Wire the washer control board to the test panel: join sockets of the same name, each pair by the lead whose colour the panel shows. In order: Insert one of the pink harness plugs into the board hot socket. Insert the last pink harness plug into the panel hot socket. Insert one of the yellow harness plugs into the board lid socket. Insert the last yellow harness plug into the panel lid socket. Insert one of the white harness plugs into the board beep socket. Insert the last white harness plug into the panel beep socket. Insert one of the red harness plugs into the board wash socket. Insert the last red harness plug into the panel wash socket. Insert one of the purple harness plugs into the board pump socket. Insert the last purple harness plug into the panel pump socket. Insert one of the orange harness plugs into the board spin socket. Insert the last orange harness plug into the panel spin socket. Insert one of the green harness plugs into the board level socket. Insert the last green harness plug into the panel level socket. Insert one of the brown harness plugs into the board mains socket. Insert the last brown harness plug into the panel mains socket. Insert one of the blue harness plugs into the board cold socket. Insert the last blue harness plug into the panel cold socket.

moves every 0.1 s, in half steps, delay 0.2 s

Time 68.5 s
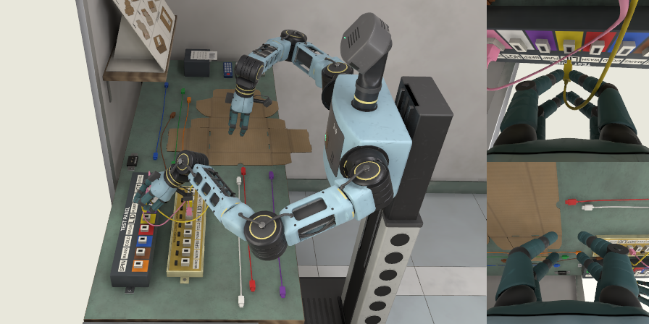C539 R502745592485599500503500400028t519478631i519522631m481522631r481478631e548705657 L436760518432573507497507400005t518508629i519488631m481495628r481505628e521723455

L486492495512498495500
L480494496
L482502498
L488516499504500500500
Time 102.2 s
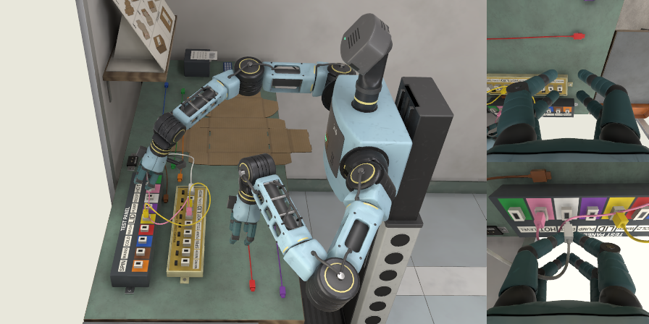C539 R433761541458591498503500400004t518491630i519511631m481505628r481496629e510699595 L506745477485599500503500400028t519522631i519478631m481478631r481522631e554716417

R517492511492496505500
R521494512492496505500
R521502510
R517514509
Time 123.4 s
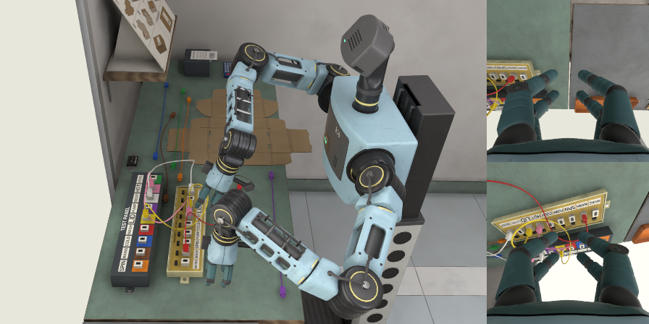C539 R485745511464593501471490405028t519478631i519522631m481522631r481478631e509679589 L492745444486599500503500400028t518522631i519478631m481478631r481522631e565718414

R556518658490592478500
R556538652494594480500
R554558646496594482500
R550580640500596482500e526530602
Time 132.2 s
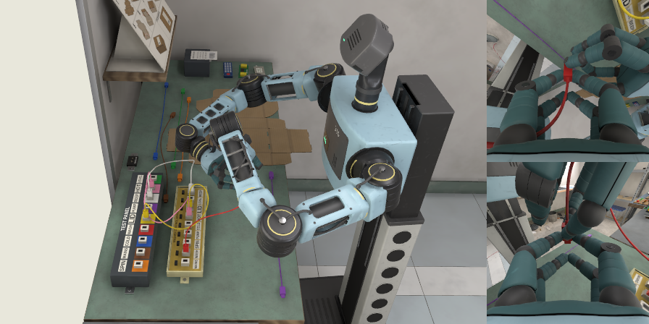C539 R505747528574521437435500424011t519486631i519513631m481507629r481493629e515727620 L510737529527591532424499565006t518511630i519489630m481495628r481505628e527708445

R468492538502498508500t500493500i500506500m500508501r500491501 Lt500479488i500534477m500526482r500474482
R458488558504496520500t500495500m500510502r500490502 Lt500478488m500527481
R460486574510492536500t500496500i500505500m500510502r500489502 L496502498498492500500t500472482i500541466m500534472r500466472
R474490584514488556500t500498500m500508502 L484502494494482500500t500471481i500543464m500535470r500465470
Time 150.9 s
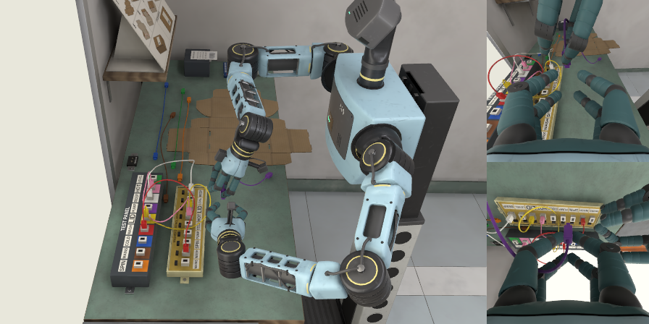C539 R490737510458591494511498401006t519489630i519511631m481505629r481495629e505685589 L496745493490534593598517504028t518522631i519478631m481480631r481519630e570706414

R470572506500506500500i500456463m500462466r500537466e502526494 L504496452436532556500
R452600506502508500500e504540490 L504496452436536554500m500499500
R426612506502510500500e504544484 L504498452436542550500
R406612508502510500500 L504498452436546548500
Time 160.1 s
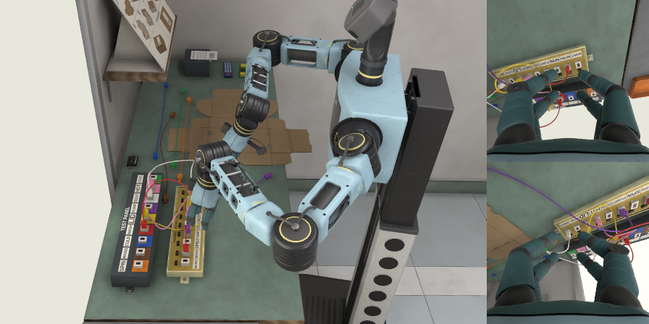C539 R495745550465593507456490411027t519478631i519522631m481522631r481478631e526690622 L480745490485599504475500403028t518522631i519478631m481478631r481522631e533694426

R606554603484622480500
R602576598490624480500
R599594593495624481500
R591604587501620481500
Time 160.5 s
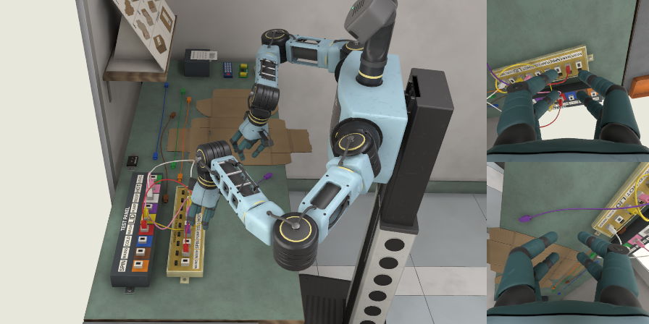C539 R514751569483598511408489462027t519478631i519522631m481522631r481478631e536698640 L481745490485599504475500403028t518522631i519478631m481478631r481522631e533695426

R580604577504612484500
R561590562507592488500
R543570544506568492500
R524544526505540495500
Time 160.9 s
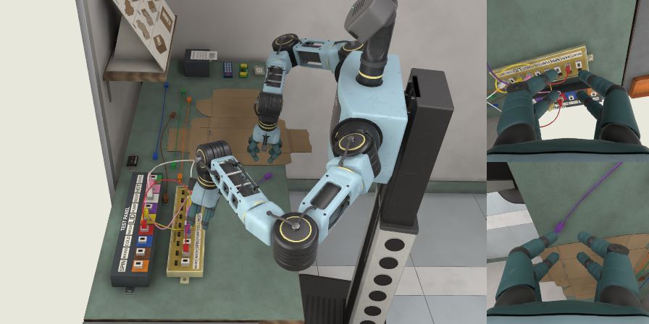C539 R528766582502599515403498525027t519478631i519522631m481522631r481478631e547706648 L481745490485599504475500403028t518522631i519478631m481478631r481522631e533695426

R512522513503520497500
hold
hold
hold
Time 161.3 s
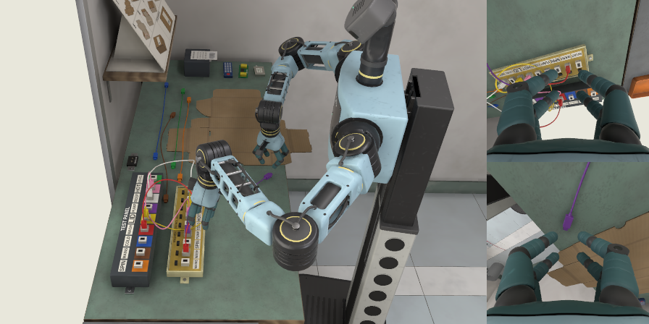C539 R532773587509598517412500547027t519478631i519522631m481522631r481478631e550709649 L481745490485599504475500403028t518522631i519478631m481478631r481522631e533695426

R502502499
R502504499500502500500t500501500i500499500m500499500r500501500e498494501
R504518501498516501500t500504499i500494499m500493499r500507499e502498501
R507534502498530501500t500501500i500499500m500499500r500501500
R510554506499544502500
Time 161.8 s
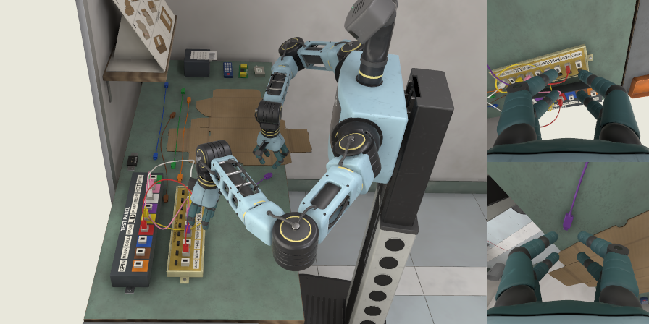C539 R532774587510598517413500549025t519479631i519521631m481521631r481479631e550708649 L480745490485599504475500403028t518522631i519478631m481478631r481522631e533694426

R512566507499546502500m500502500
R512564507499536502500m500501500r500499500
R510550506t500505500i500496500m500495500r500505500
R507532504i500495500m500493500r500505500
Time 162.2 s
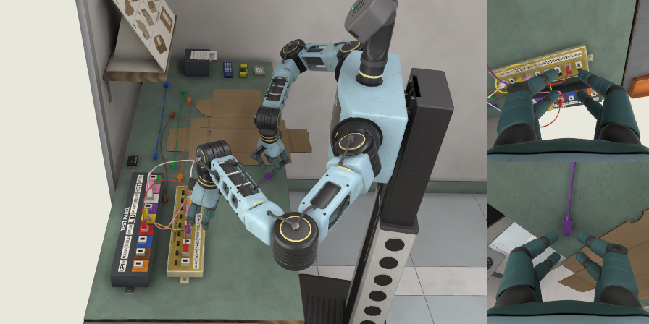C539 R533783588512598513426500568025t519479631i519520631m481521631r481480631e553712650 L481745490485599504475500403028t518522631i519478631m481478631r481522631e533694426

R504518501t500505500m500495500
Rt500505500i500496500m500495500r500505500
Rt500505500i500496500m500496500r500505500
R501506502500500500500i500496500
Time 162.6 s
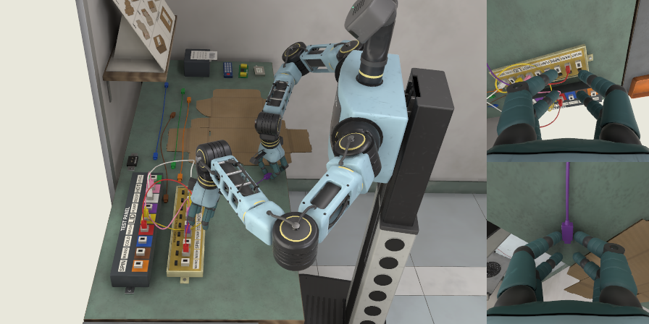C539 R534786588512598512429500570015t518485631i519516631m481515631r481485631e554713650 L481745490485599504475500403028t518522631i519478631m481478631r481522631e533694426

R499504502t500505498i500492497m500492497r500508497
R499494504t500517491i500475487m500477487r500523487
R499478502t500525485i500464476m500466476r500533476
R500450500498498499500t500520490i500469482m500476485r500523485
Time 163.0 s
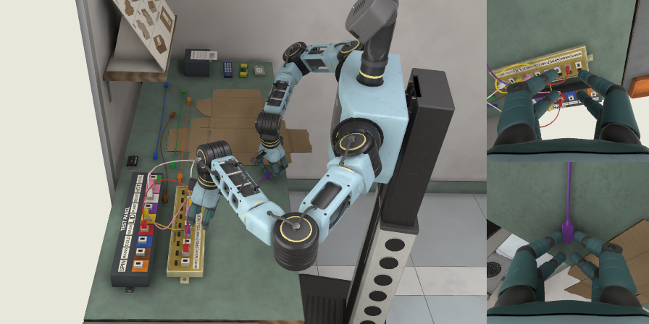C539 R534786588513598512429500571010t518488630i519514630m481506628r481494628e554713650 L481745490485599504475500403028t518522631i519478631m481478631r481522631e533694426

R498428494493494498500t500513494i500477488m500486492r500514492 L504498501500502500500
R490422488479484493500t500509497i500483492m500491496r500509496 L508494508499512498500
R479426479468474488500t500511496i500479490m500487494r500512494 L512486521499526496500
R469438469452462484500t500514494i500476488m500484491r500516491 L518474543500550494500
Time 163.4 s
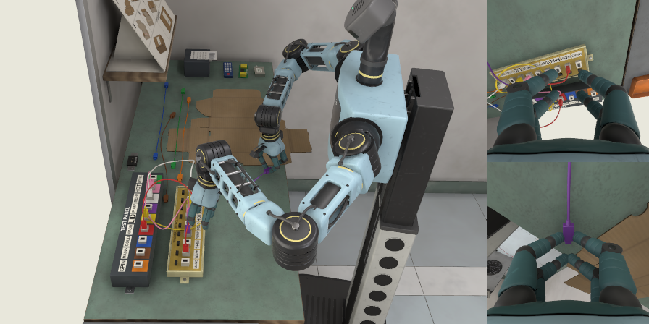C539 R533778587513599510428502569009t518488630i519513630m481505628r481495628e554711651 L481745490485599504475500403028t518522631i519478631m481478631r481522631e533694426

R462450461441452481500t500517492i500474486m500481489r500519489 L526460563501572489500
R458458456433448482500t500518491i500472484m500479487r500521487 L533448580503592487500
R456460454429448483500t500519490i500470482m500478485r500522485e490496494 L538442591504604486500
R455460452426450488500m500478486r500522486 L541438594509610487500
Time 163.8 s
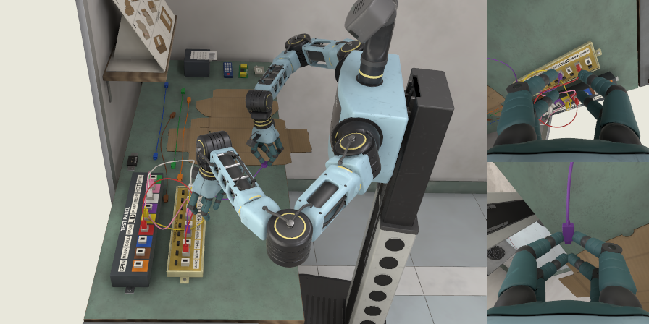C539 R528768581524596485415528545009t518488630i519513630m481505628r481495628e555707653 L484739499492599508444502417028t518522631i519478631m481478631r481522631e528695430

R454462453424452494500t500518491m500479486r500521486 L542438596511612489500
R455462452421454499500m500478486r500522486 L544438596516614489500
R455464452418456502500 L544438598518614491500e443488572
R455464452416458505500 L544438598523614492500
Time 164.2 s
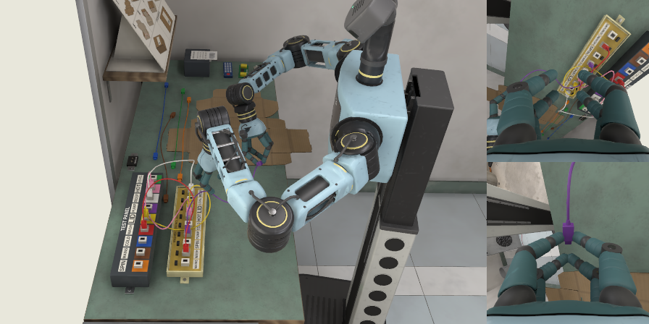C539 R521761573537582457410544506008t518488630i519513630m481505628r481495628e553708651 L491729514506599513407510465028t518522631i519478631m481478631r481522631e519694439

R455464452415462507500 L542438598527612494500
R457464450414468512500 L540442599532612495500
R459464449413474514500 L538450599534610497500e460488586
R459466451416478517500 L532466599537604498500e466484580
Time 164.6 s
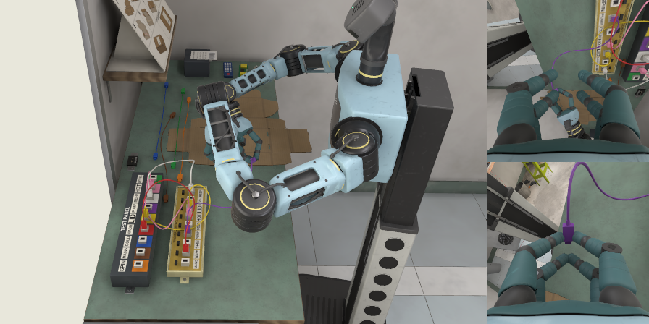C539 R514754565548558434412535467008t518488630i519513630m481505628r481495628e550715645 L497719530519596518405514527028t518522631i519478631m481478631r481522631e511693452

R462468454421480516500 L525482595537594498500e474492576
R469476463435484514500 L516496579533576499500e481500566
R479482471451490510500 L510504557525556499500e488510553
R488490480471494506500 L505506534517532501500e494508531
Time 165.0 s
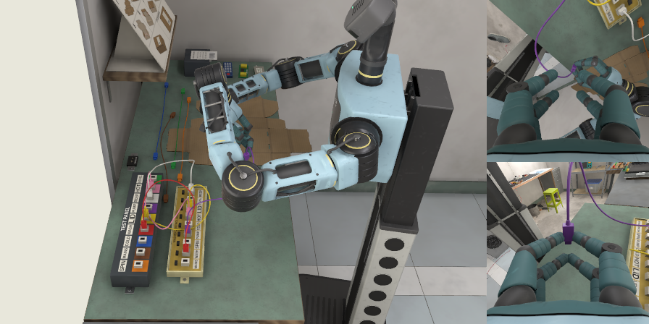C539 R507748557553530421416509447008t518488630i519513630m481505628r481495628e546722635 L502715545532592522433506574028t518522631i519478631m481478631r481522631e506691465

Rt500513495i500477488m500485492r500515492 L504504515509516502500
Rt500507498i500486494m500494497r500506497
hold
hold
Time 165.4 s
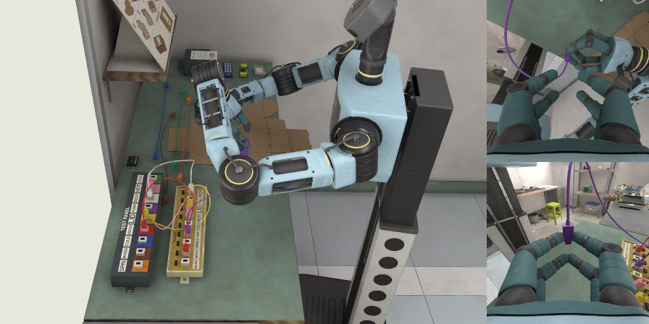C539 R505747555555521419417500444009t518488630i519513630m481505628r481495628e544724632 L502715549535591523444500583028t518522631i519478631m481478631r481522631e505692468

Ri500487494m500494497r500506497
L502502499
hold
hold
R501502498t500507497i500488495m500495497 L501502498
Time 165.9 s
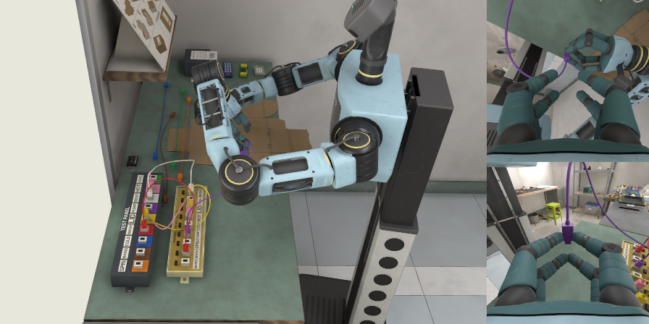C539 R505747555555521419417500444010t518487631i519513630m481506628r481494628e544724631 L502715549535591523444500583028t518522631i519478631m481478631r481522631e505693468

Rr500505497
hold
Rt500508497i500487494m500494497r500506497
Ri500486494m500493497r500507497
Rt500509496i500485493m500492496r500508496
hold
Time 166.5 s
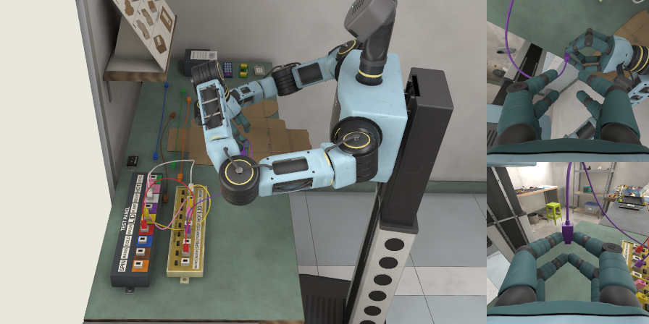C539 R505747555555521419417500444010t518487630i519513630m481506628r481494628e544724631 L502715549535591523444500583028t518522631i519478631m481478631r481522631e505693468

L508510500502500501500t501497499i500504499m500504499r500496499
L515528500505500503500t501491497i500514495m500514495r500486495
Rt500510496i499484493m500491496r500509496 L526552503508500506500t500496499i500506498m500506498r500494498
L536576509510500507500t500490497i500515495m500515495r500485495
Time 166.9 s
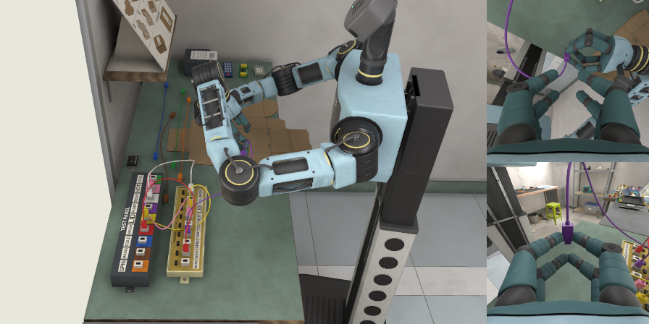C539 R505747555555521419417500444010t518487630i519513630m481506628r481494628e544724631 L502717549535591524444499583021t519519630i519482630m481482630r481518630e505694467

L541590513510500507500t500503502i500494503m500494503r500506503
L538590518508500506500t500504502
L532578518
R502500499 L523558516
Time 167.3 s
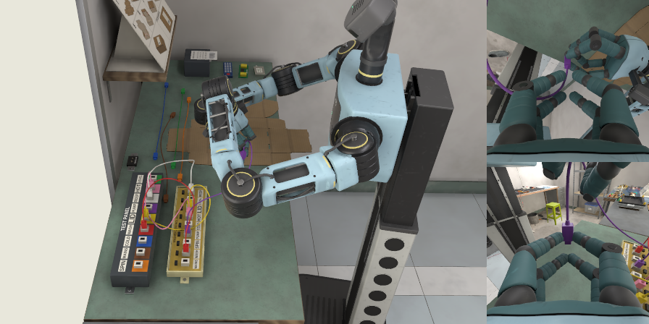C539 R505747555555521419417500444010t518487630i519513630m481506628r481494628e544724631 L508729551531591529445493583016t519517630i519485630m481485630r481515630e508701464

L515538510t500495500i500505500m500504500r500496500
L508520506t500495500i500505500r500495500
L505510503t500495500i500506500m500505500r500495500
Lt500495500i500505500m500505500r500495500
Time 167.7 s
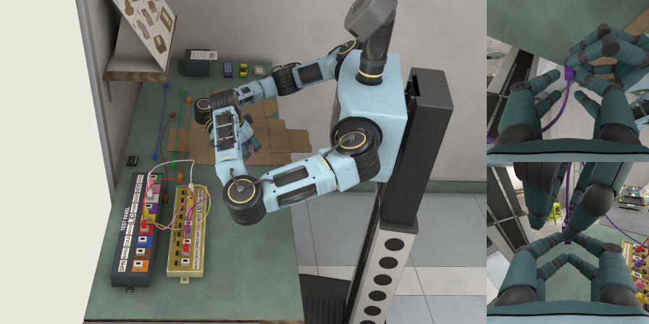C539 R505747555555521419417500444010t518487630i519513630m481506628r481494628e544724631 L510736553531591529445492583018t519517631i519483631m481483631r481517631e509704464

Lt500499500i500501500m500501500r500499500
Lt500491496i500513494m500513494r500487494
Rt500505498i500492497m500496498r500504498 Lt500480490i500529483m500528484r500472484
Rt501500500i500499500m500501500r500501500 Lt500475486i500536476m500534477r500466477
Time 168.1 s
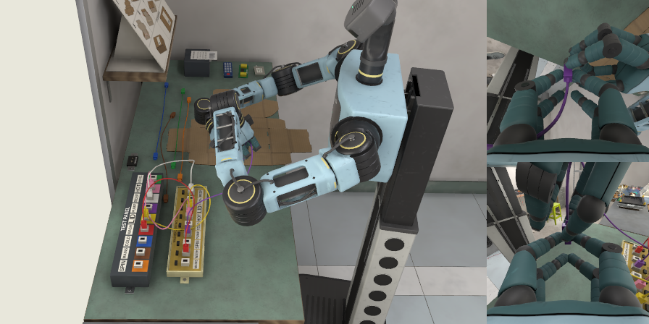C539 R505747555555521419417500444010t518487630i519513630m481506628r481494628e544724631 L510737554530591529445492583009t519512631i519488631m481489630r481511630e509705464

R496500509t500498500i500502500m500502500r500498500 Lt500477487m500527481r500472481
R488496522t500496500i500504500m500504500r500496500 Li500534478m500526482r500474482
R480492541502498506500t500494500i500506500m500508501r500491501 Lt500479488i500533479m500525483r500475483
R476488561507496517500i500506500m500510502r500490502
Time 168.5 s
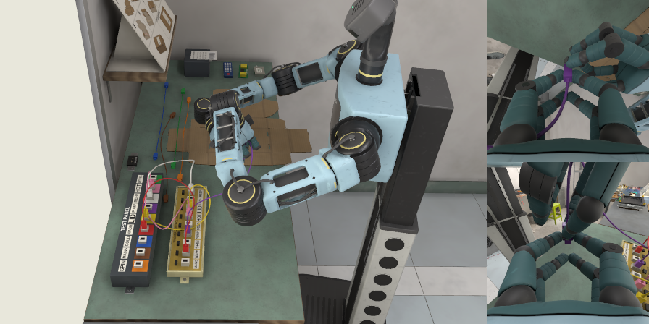C539 R505746556555521419417500444014t518485630i519516631m481508628r481492628e544723631 L511737554530591530445492583005t519510630i519489630m481495628r481505628e509705464

R481488574513492532500t500495500m500510502r500489502 L497502497498494501500t500472482i500541467m500534472r500466472
R494490581519486547500m500508502r500492502 L486502494494482500500t500470480i500543464m500536469r500464469e496486495
R508492579525482559500e515452562 L465502487488462501500
R520494578530478569500t500499501m500503501r500497501 L440502479478438502500i500543463r500464468
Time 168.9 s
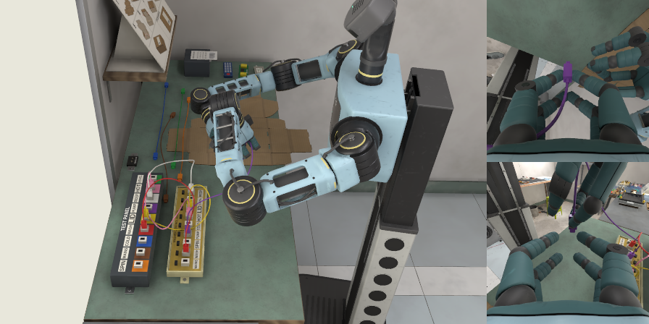C539 R501745566554532422420492441026t519479630i519521631m481519630r481481630e544719635 L510737553530591530442492581005t519510629i519489630m481495628r481505628e509704464

R525494574531476574500 L417502471471418502500
R529496573532476576500 L403504465468402503500
R530498570533474574500m500501500 L394504463470392504500
R530498570536470571500 L390504462473386506500
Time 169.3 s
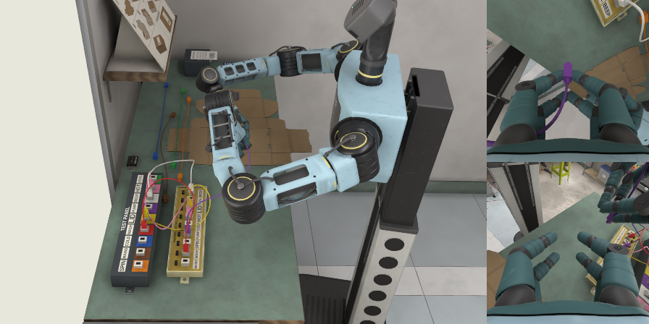C539 R504745579543563436434473430028t519478631i519522631m481521631r481479631e550712647 L498737550518595526416501554005t519510629i519489630m481495628r481505628e508701463

R530498570540464568500 L388504463477384508500
R530498569543460563500 L387506461482382511500
R530498569545458558500 L387508461487382514500e494480508
R530500569549458557500 L389512460492382517500
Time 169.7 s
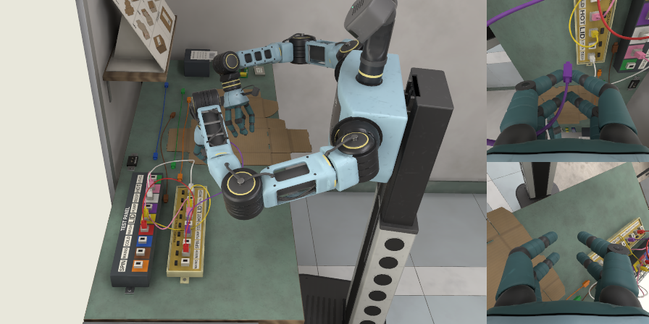C539 R508745591523588458460469414028t519478631i519522631m481522631r481479631e559705656 L480738544501598519400502494005t519510629i519489630m481495628r481505628e507698463

R529500567549458555500 L387514461499382519500
R530500564548460551500 L388514463504382522500
R528500555542464544500 L390516462511382524500
R522502542533472534500 L390518462515384525500
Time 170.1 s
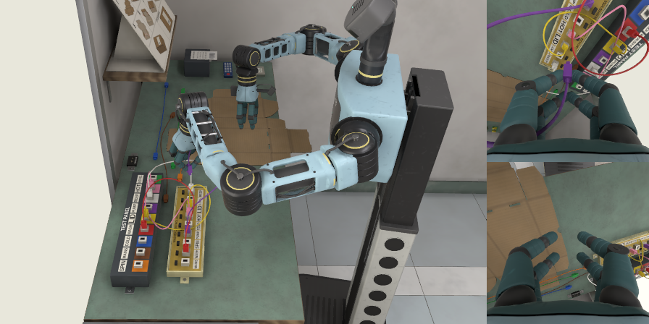C539 R512745602500599485489485402028t519478631i519522631m481522631r481478631e568699662 L461740538483598511424494435005t519510629i519489630m481495628r481505628e506696464

R514502527521482523500 L394522463518390526500
L401528465520400526500
L417542471517418524500
L438560480514442519500
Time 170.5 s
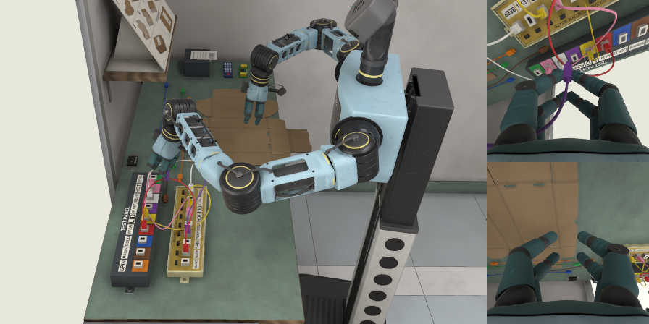C539 R514745608485599499502499400028t519478631i519522631m481522631r481478631e575696665 L444743532466594503476495403005t519510629i519489630m481495628r481505628e506698468

L459574487508466512500
L475582492504482507500e503526520
L486578496
L493564498
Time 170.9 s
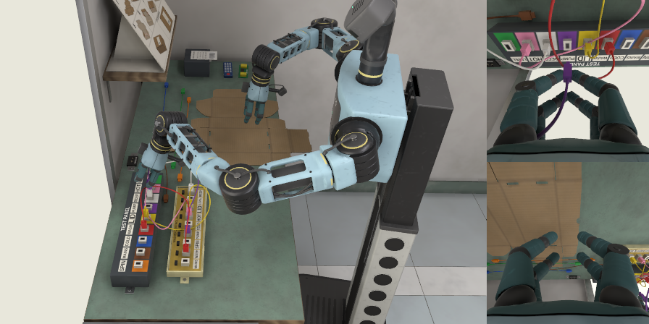C539 R514745609485599499503500400028t519478631i519522631m481522631r481478631e575696665 L435753530459591498502499400005t519510629i519489630m481495628r481505628e506702471

L498544499
hold
hold
L502504499
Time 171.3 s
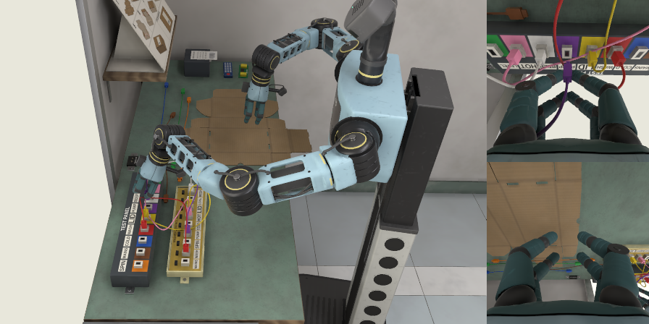C539 R514745609485599499503499400028t519478631i519522631m481522631r481478631e575696665 L433761529458591498504500400005t519510629i519489630m481495628r481505628e507705473

hold
hold
hold
L507498496502502501500
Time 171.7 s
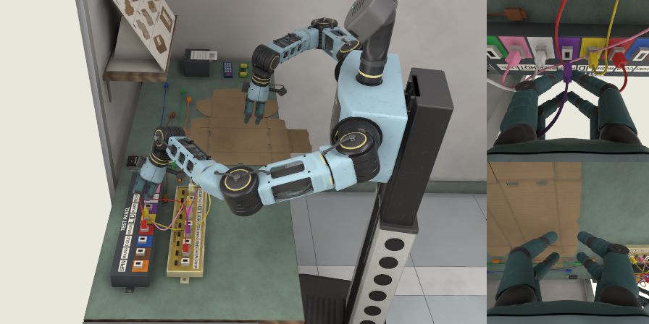C539 R514745609485599499503499400028t519478631i519522631m481522631r481478631e575696665 L433761530458591498503500400005t519510629i519489630m481495628r481505628e507705473

L511494495503502503500
L512496492
L512502492
L509516493
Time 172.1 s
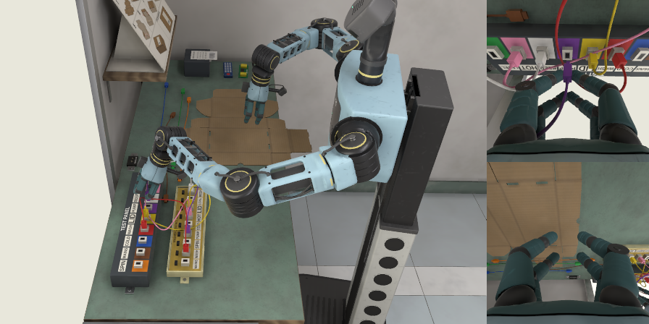C539 R514745609485599499503499400028t519478631i519522631m481522631r481478631e575696665 L434760529457590500503501400005t519510629i519489630m481495628r481505628e507705471

L507526496
L503532497
L501532498
L498524501
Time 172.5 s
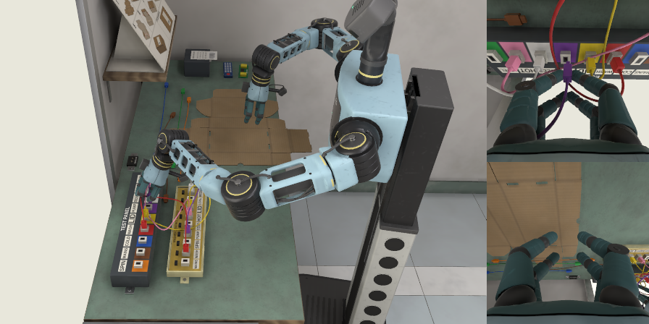C539 R514745609485599499503499400028t519478631i519522631m481522631r481478631e575696665 L435763529457590500503501400005t519510629i519489630m481495628r481505628e508707470

L493514504
L489506505
L488502508
hold
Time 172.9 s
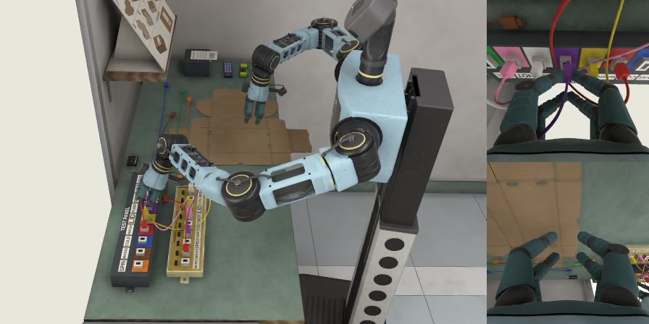C539 R514745609485599499503500400028t519478631i519522631m481522631r481478631e575696665 L434766529457590500502501400005t519510629i519489630m481495628r481505628e508708472

L498502501
L502504499
L503508497
L501510498
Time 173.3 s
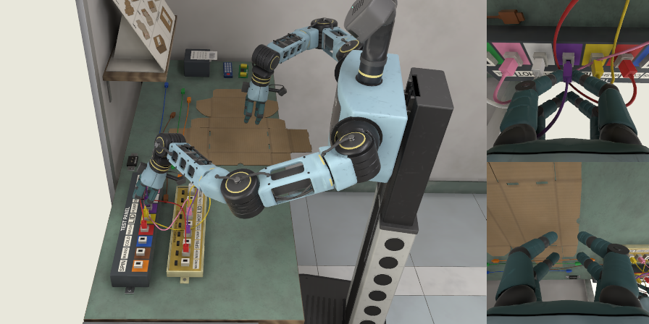C539 R514745609485599499503499400028t519478631i519522631m481522631r481478631e575696665 L433767530457590500503501400005t519510629i519489630m481495628r481505628e508708473

L501512498
hold
L501510498
hold
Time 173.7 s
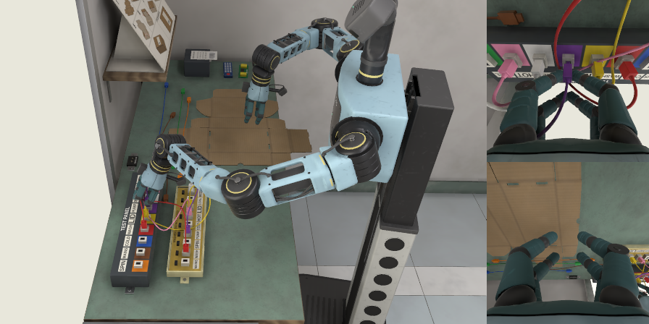C539 R514745609485599499503499400028t519478631i519522631m481522631r481478631e575696665 L433767530457590500503501400005t519510629i519489630m481495628r481505628e508708473

hold
L501512496
L501516496
L501518496
L501522496
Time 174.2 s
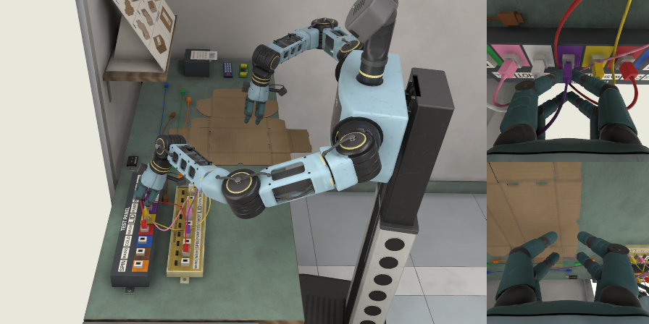C539 R514745609485599499503499400028t519478631i519522631m481522631r481478631e575696665 L433767530457590500502501400005t518510629i519489630m481495628r481505628e508708474

hold
hold
hold
hold
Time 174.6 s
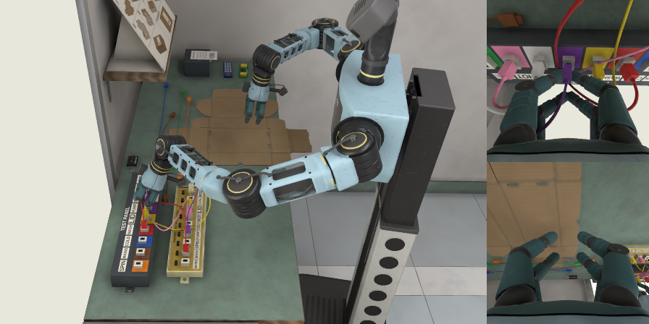C539 R515745609485599499502499400028t519478631i519522631m481522631r481478631e575696665 L433768530457590500502501400005t518509629i519489630m481495628r481505628e508709474

L500528494
L500536494
L500538494
hold
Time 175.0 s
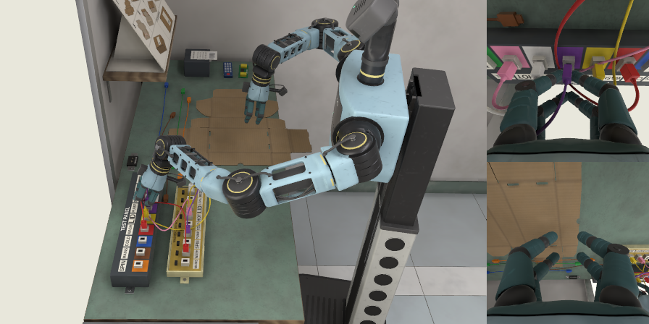C539 R515745609485599499503499400028t519478631i519522631m481522631r481478631e575696665 L433769530457590500502501400004t518509629i519489630m481495628r481505628e508709474

L501518496
L501506496
L501504496
hold
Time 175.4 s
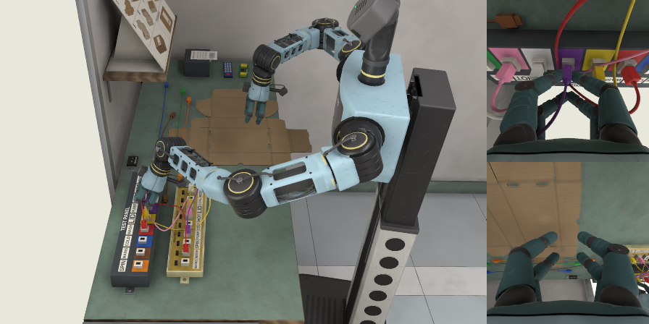C539 R515745609485599499503499400028t519478631i519522631m481522631r481478631e575696665 L433769530457590500502502400004t518509629i519489630m481495628r481505628e508709474

hold
hold
hold
hold
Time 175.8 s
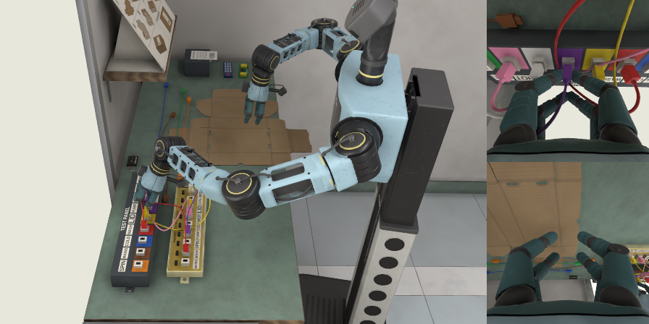C539 R514745609485599499503499400028t519478631i519522631m481522631r481478631e575696665 L433769530457590500502501400005t518509629i519489630m481495628r481505628e508709474

R502484499 L501508496t500474484i500541468m500533473r500467473
R502466499 Lt500486493i500526485m500517489r500482489
R501452498 L503502497t500502501i500503498m500495501r500504501
R501450498 L507492496t500508502i500494501m500487503r500513503
R501464498 L517472495t500509502i500493501m500488503
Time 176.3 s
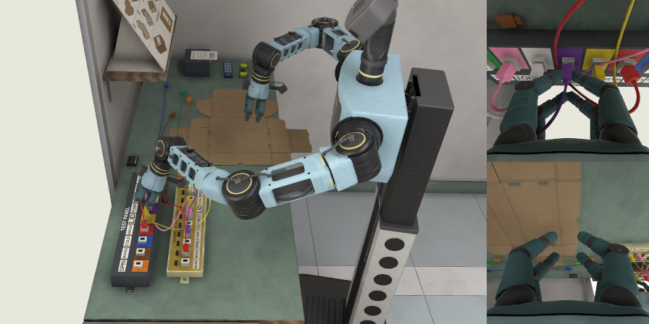C539 R515742609485599499502499400028t519478631i519522631m481522631r481478631e575695665 L433769530457590500502501400006t518510629i519488630m481495628r481505628e508709474

R501480498 L528448496t500510502i500491501m500489503r500512503
L541418499i500492500m500491501r500509501e496468464
L551400498t500503500i500495500e495458460
L562386497i500498500
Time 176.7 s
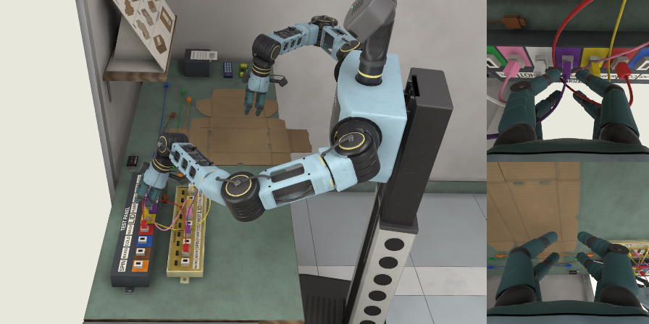C539 R514736609485599499503499400028t519478631i519522631m481522631r481478631e574694665 L436762530457590500502501400026t518521632i519479631m481481631r481519631e508707470

L570384499m500499500
L585396499i500501500
L593414499
L589440498
